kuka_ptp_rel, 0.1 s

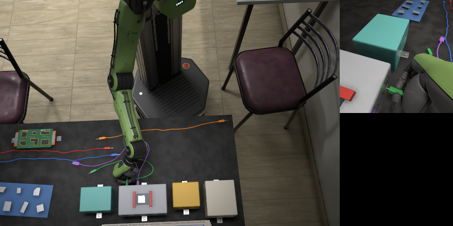R joints 18 33 57 -68 125, 497 -552 27, 49 -5 -87, -51 -82 -24, 1, tips 17 35 106, 19 56 108, 6 46 63, -10 44 56. Torso joints 755. Base. Camera 824 -518 1471, -32 20 -93, 56 83 -2

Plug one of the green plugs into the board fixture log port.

PTP_REL {A1 0.35, A2 -0.01, A3 -0.55, A4 0.25, A5 -0.19}
GRIP(0.0)
